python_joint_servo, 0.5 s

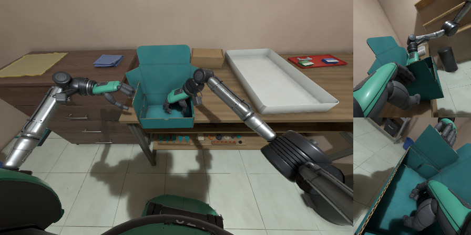R joints 61 8 -53 74 70 -75 -46, 517 91 837, 4 1 -100, -5 100 1, 46, tips 15 14 124, 21 75 125, 4 76 125, -12 77 121, -27 79 109. L joints 17 49 5 95 114 -82 -56, 459 273 921, 0 -54 -84, -41 77 -50, 34, tips 15 -23 124, 20 -73 126, 4 -70 125, -13 -72 122, -27 -74 109. Torso joints 222. Base. Head 9 43. Camera 142 13 1267, 62 12 -78, 16 -99 -2
right.servo_j([1.071, 0.141, -0.921, 1.284, 1.221, -1.309, -0.811])
right.gripper.move(0.046)
right.move_thumb(0.015, 0.014, 0.124)
right.move_index(0.021, 0.075, 0.125)
right.move_middle(0.004, 0.076, 0.125)
right.move_ring(-0.012, 0.077, 0.121)
right.move_little(-0.027, 0.079, 0.109)
left.servo_j([0.305, 0.863, 0.084, 1.654, 1.994, -1.425, -0.971])
left.gripper.move(0.034)
left.move_thumb(0.015, -0.023, 0.124)
left.move_index(0.020, -0.073, 0.126)
left.move_middle(0.004, -0.070, 0.125)
left.move_ring(-0.013, -0.072, 0.122)
left.move_little(-0.027, -0.074, 0.109)
torso.move(0.222)
base.move(0.000, 0.000, 0.000)
head.move(0.165, 0.747)

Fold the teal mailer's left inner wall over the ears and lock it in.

right.servo_j([1.053, 0.139, -0.928, 1.253, 1.219, -1.289, -0.842])
right.gripper.move(0.031)
right.move_thumb(0.015, 0.020, 0.124)
right.move_index(0.021, 0.074, 0.126)
right.move_little(-0.027, 0.080, 0.109)
left.servo_j([0.398, 0.847, 0.020, 1.614, 1.987, -1.482, -1.040])
left.move_index(0.021, -0.072, 0.126)
left.move_middle(0.003, -0.073, 0.125)
